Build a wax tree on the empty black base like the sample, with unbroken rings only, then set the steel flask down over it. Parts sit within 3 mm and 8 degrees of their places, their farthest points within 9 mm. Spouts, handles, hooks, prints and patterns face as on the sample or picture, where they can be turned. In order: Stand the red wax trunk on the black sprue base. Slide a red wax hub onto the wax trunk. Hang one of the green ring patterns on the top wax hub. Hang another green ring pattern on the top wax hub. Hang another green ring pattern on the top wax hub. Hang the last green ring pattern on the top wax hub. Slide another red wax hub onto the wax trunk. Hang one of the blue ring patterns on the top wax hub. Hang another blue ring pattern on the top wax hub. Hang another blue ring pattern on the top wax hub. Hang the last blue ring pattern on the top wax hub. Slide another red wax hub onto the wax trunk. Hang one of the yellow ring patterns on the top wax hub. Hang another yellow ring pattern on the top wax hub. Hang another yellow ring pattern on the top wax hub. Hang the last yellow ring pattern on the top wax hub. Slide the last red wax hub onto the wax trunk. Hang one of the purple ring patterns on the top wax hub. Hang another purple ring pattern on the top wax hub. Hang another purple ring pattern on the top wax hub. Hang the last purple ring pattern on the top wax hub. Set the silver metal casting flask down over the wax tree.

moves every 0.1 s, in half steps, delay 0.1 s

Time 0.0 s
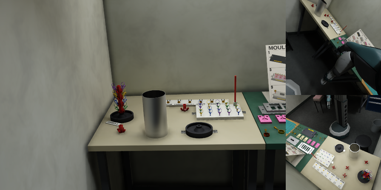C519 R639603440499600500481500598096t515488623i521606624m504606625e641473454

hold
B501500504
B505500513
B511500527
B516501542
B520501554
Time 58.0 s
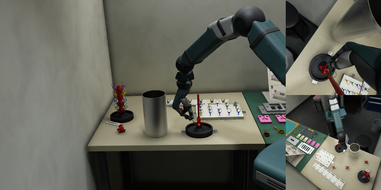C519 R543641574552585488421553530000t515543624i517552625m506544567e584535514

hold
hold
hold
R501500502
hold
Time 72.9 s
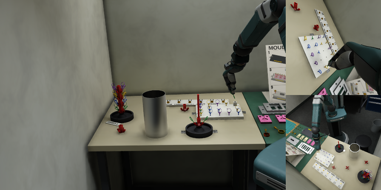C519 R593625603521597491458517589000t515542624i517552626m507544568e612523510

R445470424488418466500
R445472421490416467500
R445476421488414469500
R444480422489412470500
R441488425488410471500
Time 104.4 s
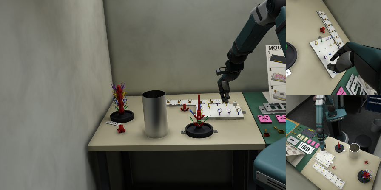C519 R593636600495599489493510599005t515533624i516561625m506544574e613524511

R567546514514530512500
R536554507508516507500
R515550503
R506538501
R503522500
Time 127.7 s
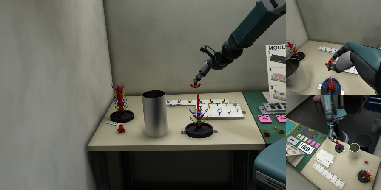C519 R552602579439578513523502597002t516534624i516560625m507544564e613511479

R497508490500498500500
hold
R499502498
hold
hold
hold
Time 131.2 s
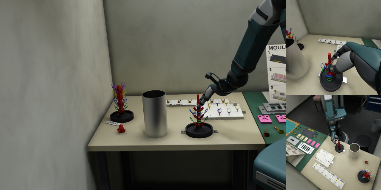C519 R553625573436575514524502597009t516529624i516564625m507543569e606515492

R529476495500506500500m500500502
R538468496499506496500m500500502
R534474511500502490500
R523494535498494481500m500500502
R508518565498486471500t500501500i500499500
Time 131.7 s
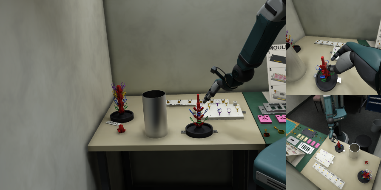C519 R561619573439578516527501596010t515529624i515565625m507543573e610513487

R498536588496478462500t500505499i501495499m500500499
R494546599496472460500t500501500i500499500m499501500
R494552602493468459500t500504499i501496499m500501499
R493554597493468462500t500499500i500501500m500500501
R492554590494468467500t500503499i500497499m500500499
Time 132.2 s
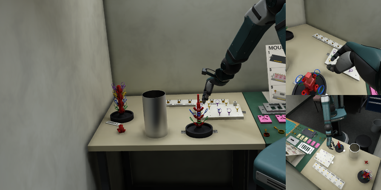C519 R560631596466594501505500600005t516532624i516562625m506544573e603524509

R496556569497474474500t500504499i500496499m500500497
R499560541499484486500m500500497
R501558517m500500497
R501546504502498499500t499497502i499502502m500500504
R500530500500500500500t500498501i500502501m500500504
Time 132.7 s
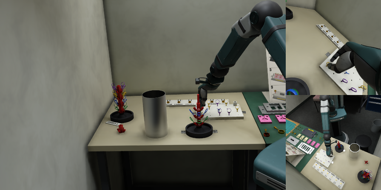C519 R560646608482598495489504599000t516536623i516558624m507544570e599535522

R500514500t500496501i500503501
Rt500499500i500501500
hold
hold
Rt500504500i500496500
hold
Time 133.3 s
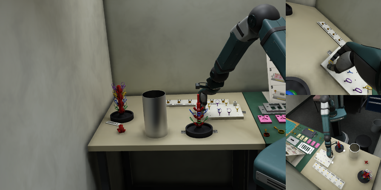C519 R560648608482598494489504599003t515533624i516560625m507544574e599536522

Ri500496500
Rt500503500i501496500
Rt500503500i501496500
Rt500503500i501496500
Rt499503500i500496500
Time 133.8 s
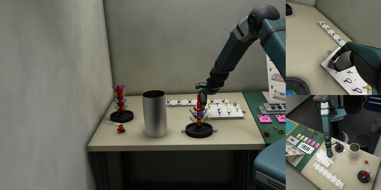C519 R560648608482598494489504599000t516538624i517554625m507544574e599536522

Rt500503500
R500494500t500504500
R500482500t500501500i500497499
R500460500t500504499i501493498m500500498
R502436499m500500497
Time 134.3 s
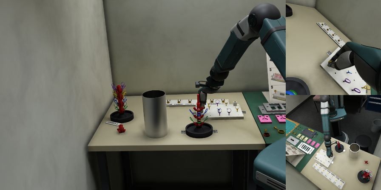C519 R560645608482598494489504599000t515540625i517551626m507544573e599534521

R498426494496502501500m500500497
R496430485486508501500t501505498m500500497
R490438475471516502500i501495498m500500497
R486444463458526502500m500500497
R483448452452532500500
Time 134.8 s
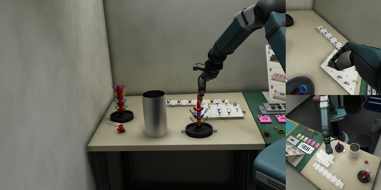C519 R558628602479596479500521598000t515540624i517550625m507544568e601528514

R482450448449536497500t500505499
R482454448454536493500
R486460453460532491500
R488478459470522491500
R490504462482512494500
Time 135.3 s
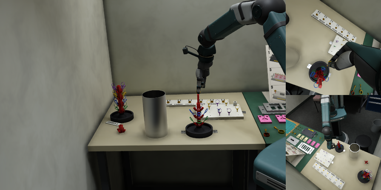C519 R554617589474584453527554580000t515540625i517550625m507544567e598528513

R492522471490504497500
R497522480496500498500
R499516488
hold
hold
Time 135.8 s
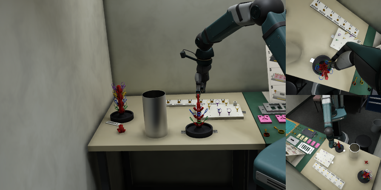C519 R553621584474582449529556577000t515540625i517550625m507544567e597528512

hold
R500502500500502500500
R500506497
R501510494
R499510493
R498508491
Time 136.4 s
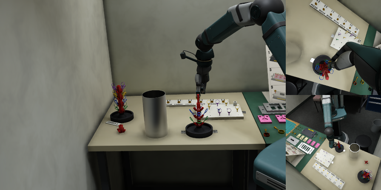C519 R553622583474582450530557577000t515540625i517550625m507544567e597528512

R499506488
R499506488501498502500i501495499
R500508490
R498510491
R499510493
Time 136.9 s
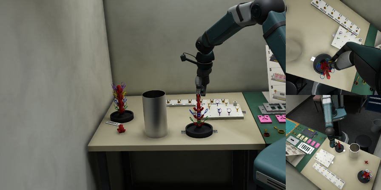C519 R553624581474583450529556578000t515541624i517550625m507544567e597527511

hold
Rm500500501
hold
Ri500495498
Rm500500499
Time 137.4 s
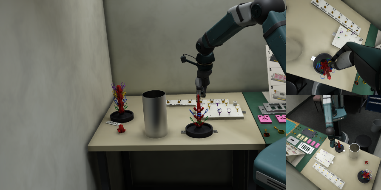C519 R553624580474583450529556578000t514540625i517550625m507544568e597527511

hold
hold
R500502500500504500500
R501500504500508500500
R502500506500508500500
R501500504t501504499i500497499m500500502
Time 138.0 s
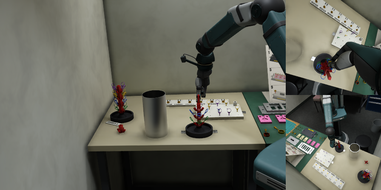C519 R553624581472583451532556577000t514540625i517550625m507544567e597527511

R500500503t501502499i500501500m500500504
R500500503t501495500i499508500m500500505
Rt501493500i499510500m500500504
Rm500500503
hold
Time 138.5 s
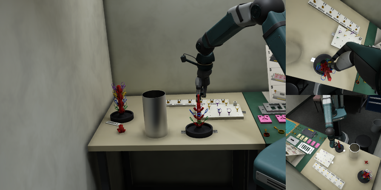C519 R553625581472582451532556576001t515535625i516558625m507544573e597527511

hold
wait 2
R501498502
R501494504500502500500
R501480512
R505468522501502502500
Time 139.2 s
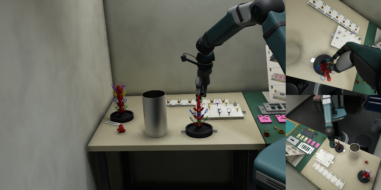C519 R553622583471583452533556576004t515533625i516561625m507544574e598527512

R515466532504500502500
R530474538507498502500
R552496540515494503500
R573518541524488504500
R588534540528484503500
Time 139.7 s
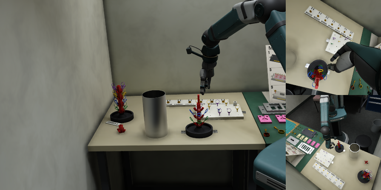C519 R565621593471587461527547584004t515533625i516561625m507544574e603526512

R593536544530484499500
R594538545532484498500
R596540544532484495500
R596542541532484492500
R595544540531484488500
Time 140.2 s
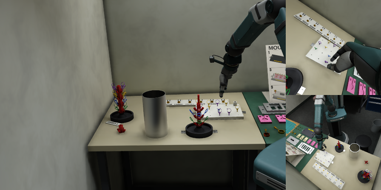C519 R587630604478595480516524596004t515533625i516561625m507544574e611525513

R589546539530486486500
R578546535527488486500
R553552522518492491500
R529556510509496495500
R511550504
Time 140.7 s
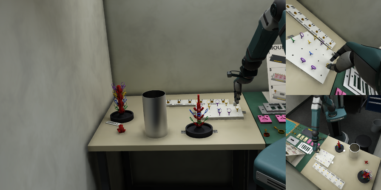C519 R603643612488599497508504600004t515533625i516561625m507544574e616530520

R506538501502500499500
R503522500
hold
hold
hold
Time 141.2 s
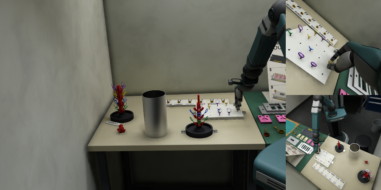C519 R604648612488599498508503600004t515533625i516561625m507544574e616533523

Rt500506500i500496500
hold
Rt500506500i500495500
Rt500506500i500495500
Ri501495500
hold
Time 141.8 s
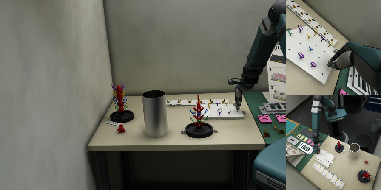C519 R604648612488599498508503600000t515541625i516554626m507544574e616533523

R500492500t501506498i501495498m500500499
R500482500i501495498m500500497
R500462500t500506498
R499442498m500500497
R488428494498494497500m500500497
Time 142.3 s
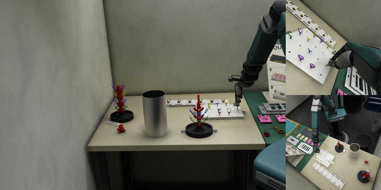C519 R603641612488599498508503600000t515543624i517553625m507544571e616529519

R470430485493486495500m500500497
R443440473489474489500
R418450460482460484500
R400454451480450481500m500500499
R393456449480446481500
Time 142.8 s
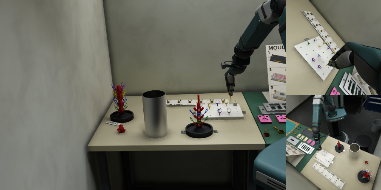C519 R589626604502599485482515597000t515543624i517553625m507544568e611523510

R392458447480444481500
R391456449480444481500
R391454446480442481500
R391454446481442482500
R391462443481442482500
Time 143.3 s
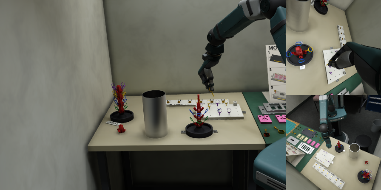C519 R563614590529593477443536573000t515543624i517553625m507544567e601524508

R389476440481440482500
R393498442481440482500
R403520444482444484500
R430538453487456487500
R467544468492474493500
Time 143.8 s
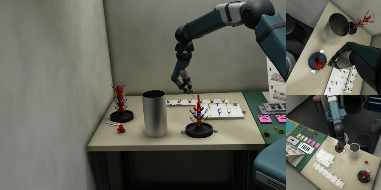C519 R540614577552584484423555532000t515543624i517553625m507544567e587531510

R496540482496488495500
R508528494
R509516498500500500500
R504506499
hold
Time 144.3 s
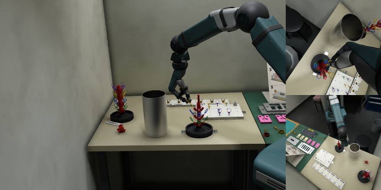C519 R540620574554583485422556527000t515543624i517553625m507544567e586532511

hold
R503502495505496503500
R509502488511490507500
R510504490511492507500
R509508495
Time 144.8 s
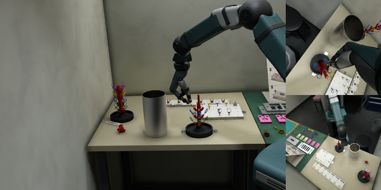C519 R542621573552585492419552527000t515543624i517553625m507544567e588528507

R507510502500502500500
R510506503
R511506501500502500500
R512508503500502500500
R510510503500502500500
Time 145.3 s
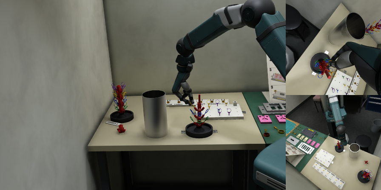C519 R544623573552585491419552528000t515543624i517553625m507544567e589528508

R507508502
R506506501
hold
hold
hold
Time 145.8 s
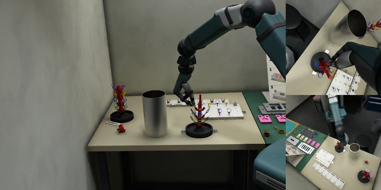C519 R545624573552585491419552529000t514543624i517553625m507544567e589528508

R503500500500508500500
R504500502500514503500
R501500502
R494500502
R492500503500498500500
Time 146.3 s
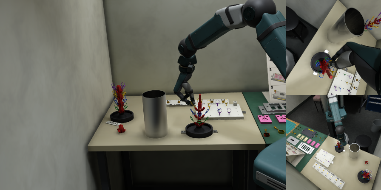C519 R544624574550586488421551534000t514543624i517553625m507544567e589528508

R491500505i500496499
Rt502501499i500499499m500500502
Rt501494500i499503500m500500505
Rt501490500i499507500m500500506
hold
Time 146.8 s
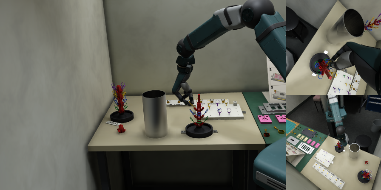C519 R543624574550586489421551533000t515538624i516556625m507543572e589529508

hold
Ri500502500
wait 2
R498498501
R496494501
R487482500500498500500
